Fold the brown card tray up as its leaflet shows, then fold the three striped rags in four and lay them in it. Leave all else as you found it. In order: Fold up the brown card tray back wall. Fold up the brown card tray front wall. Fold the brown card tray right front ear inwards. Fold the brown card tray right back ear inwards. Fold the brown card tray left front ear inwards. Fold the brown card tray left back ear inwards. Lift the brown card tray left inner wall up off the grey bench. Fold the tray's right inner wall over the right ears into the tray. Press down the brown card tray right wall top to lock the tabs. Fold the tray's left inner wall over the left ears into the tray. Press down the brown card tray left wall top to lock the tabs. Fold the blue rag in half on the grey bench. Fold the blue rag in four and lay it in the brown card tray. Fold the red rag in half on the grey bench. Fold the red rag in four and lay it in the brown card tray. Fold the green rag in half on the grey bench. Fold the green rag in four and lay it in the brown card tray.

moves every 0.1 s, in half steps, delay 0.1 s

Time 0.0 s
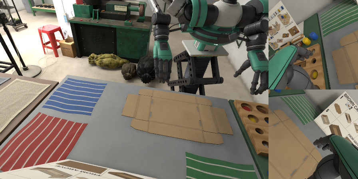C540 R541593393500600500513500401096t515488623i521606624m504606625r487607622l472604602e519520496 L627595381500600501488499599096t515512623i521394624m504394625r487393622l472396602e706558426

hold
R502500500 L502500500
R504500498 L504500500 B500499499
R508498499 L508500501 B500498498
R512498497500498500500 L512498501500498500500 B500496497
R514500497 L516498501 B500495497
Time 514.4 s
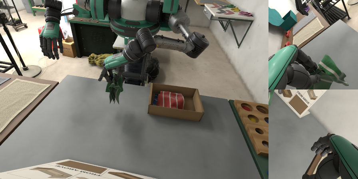C540 R417587415501599489507489401060t515509624i521584625m504584625r488585621l472587609e382532523 L485596380490599502598510486004t515467625i521448626m504448626r488453622l472410609e578571421

hold
hold
hold
hold
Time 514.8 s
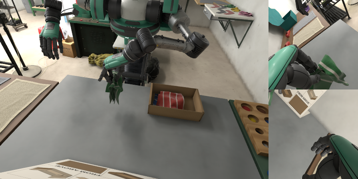C540 R417587415501599489507489401060t515509624i521584625m504584625r488585621l472587609e382532523 L485596380490599502598510486004t515467625i521448626m504448626r488453622l472410609e578571421

hold
hold
hold
hold
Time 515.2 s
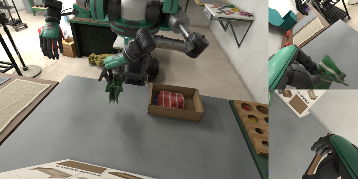C540 R417587415501599489507489401060t515509624i521584625m504584625r488585621l472587609e382532523 L485596380490599502598510486004t515467625i521448626m504448626r488453622l472410609e578571421

hold
hold
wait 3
L524494506500500502500
L547488511500500504500
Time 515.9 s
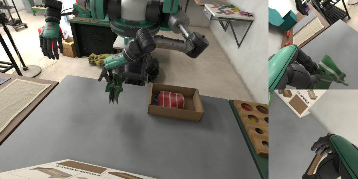C540 R417587415501599489507489401060t515509624i521584625m504584625r488585621l472587609e382532523 L485596380490599502598510486004t515467625i521448626m504448626r488453622l472410609e579571421

L561484512500500506500
L561486512502502506500
L559486512
L559488512502500504500
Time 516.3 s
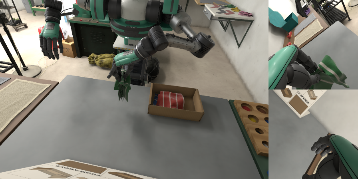C540 R418587415501599489507489401060t515509624i521584625m504584625r488585621l472587609e382532523 L497593383486599502598514485004t515467625i521448626m504448626r488453622l472410609e590573425

L559484512502500504500
L559486512502500504500e548494527
L561490514502502504500e550492529
L565496516502502504500
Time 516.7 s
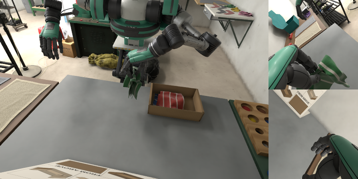C540 R417587415501599489507489401060t515509624i521584625m504584625r488585621l472587609e382532523 L507591385483599502597517485004t515467625i521448626m504448626r488453622l472410609e597572429

L567500516502500504500
L565498516502500504500
L565498518502500504500
L565498518502500504500
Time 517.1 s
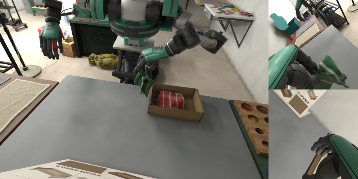C540 R417587415501599489507489401060t515509624i521584625m504584625r488585621l472587609e382532523 L522590388480598503597521485004t515467625i521448626m504448626r488453622l472410609e610571439

L567500516502500506500
L565500516
L553504512502502504500
L542508509502502504500
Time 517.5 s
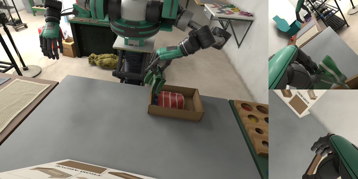C540 R417587415501599489507489401060t515509624i521584625m504584625r488585621l472587609e382532523 L535590392476597504596524486004t515467625i521448626m504448626r488453622l472410609e618570448

L536512504502500504500
L534512504502500504500
L536512504502500504500
L534512504502500504500
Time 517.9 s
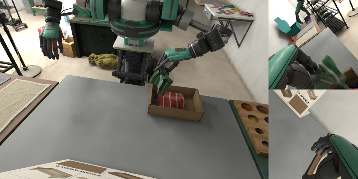C540 R417587415501599489507489401060t515509624i521584625m504584625r488585621l472587609e382532523 L542592393473596505595528485004t515467625i521448626m504448626r488453622l472410609e622568453

L522512503500500504500
L508516503500500504500
L500516500500500504500
L500518500502500504500
